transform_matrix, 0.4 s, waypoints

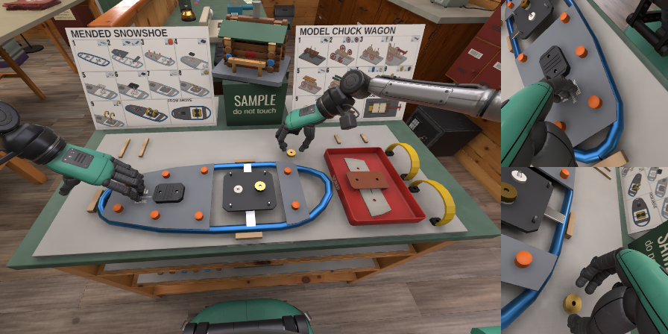R 543 -160 868, 0 -1 -100, 27 96 -1, 34, tips 14 22 125, 24 72 125, 6 71 125, -9 40 66, -21 39 60. L 397 321 877, 1 24 -97, 0 97 24, 96, tips 15 29 114, 21 -122 114, 4 -122 115, -13 -123 111, -29 -119 90. Base. Head -3 43. Camera 139 -6 1279, 63 -4 -78, -6 -100 1
right matrix: -0.963 0.268 -0.004 0.543 0.268 0.963 -0.008 -0.160 0.002 -0.009 -1.000 0.868; gripper: 0.034; thumb: 0.014 0.022 0.125; index: 0.024 0.072 0.125; middle: 0.006 0.071 0.125; ring: -0.009 0.040 0.066; little: -0.021 0.039 0.060
left matrix: -1.000 -0.003 0.007 0.397 -0.001 0.972 0.236 0.321 -0.007 0.236 -0.972 0.877; gripper: 0.096; thumb: 0.015 0.029 0.114; index: 0.021 -0.122 0.114; middle: 0.004 -0.122 0.115; ring: -0.013 -0.123 0.111; little: -0.029 -0.119 0.090
base: 0.000 0.000 0.000
head: -0.061 0.751

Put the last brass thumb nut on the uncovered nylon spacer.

right matrix: -0.965 0.264 -0.003 0.544 0.264 0.964 -0.013 -0.159 -0.001 -0.013 -1.000 0.848; gripper: 0.033; index: 0.024 0.071 0.125
left matrix: -1.000 0.012 -0.007 0.397 0.010 0.962 0.273 0.323 0.010 0.273 -0.962 0.871; index: 0.021 -0.123 0.113; middle: 0.003 -0.119 0.118; little: -0.028 -0.119 0.090
